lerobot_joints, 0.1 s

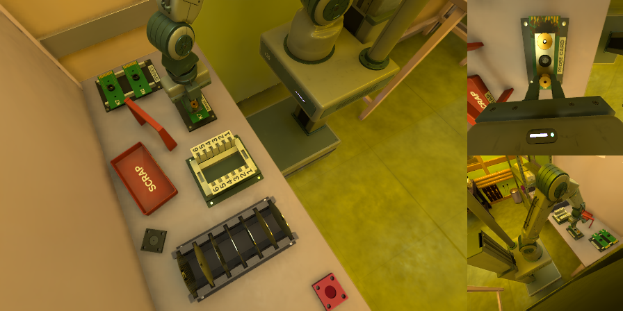R joints 13 24 21 119 -14 39 -77, 486 37 913, 0 -1 -100, -100 -8 0, 22. Torso joints 505. Base. Camera 546 428 1440, -15 -35 -93, -88 47 -4
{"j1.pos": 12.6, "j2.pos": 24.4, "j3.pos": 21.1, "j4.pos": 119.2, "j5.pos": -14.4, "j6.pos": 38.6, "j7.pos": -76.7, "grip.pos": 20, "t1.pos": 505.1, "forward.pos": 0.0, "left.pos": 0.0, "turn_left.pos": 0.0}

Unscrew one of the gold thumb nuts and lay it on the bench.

{"j1.pos": 18.0, "j2.pos": 25.6, "j3.pos": 27.9, "j4.pos": 118.9, "j5.pos": -19.7, "j6.pos": 39.7, "j7.pos": -100.4, "grip.pos": 0, "t1.pos": 505.2, "forward.pos": 0.0, "left.pos": 0.0, "turn_left.pos": 0.0}
